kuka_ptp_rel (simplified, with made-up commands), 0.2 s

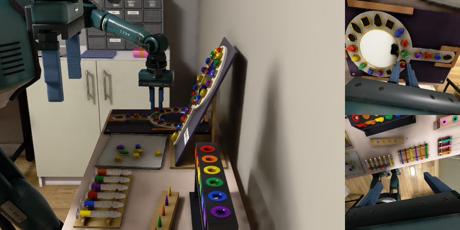R joints 135 72 -98 124 -58 110 -123, 301 -294 1122, 0 0 -100, 0 -100 0, 110. L joints 89 72 -104 105 -94 76 -64, 418 375 846, 0 0 -100, -99 13 0, 15. Torso joints 362. Base. Camera 458 -885 1290, 1 94 -35, 100 -1 1

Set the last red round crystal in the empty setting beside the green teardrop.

R: PTP_REL {A1 -0.14, A2 0.15, A3 -0.10, A4 0.23, A5 -0.19, A6 -0.18, A7 -0.01}
L: PTP_REL {A1 0.63, A2 -0.43, A3 -2.45, A4 -0.56, A5 -0.16, A6 -1.89, A7 -0.04}
L: GRIP(0.0)
SET_torso({t1 1.7})
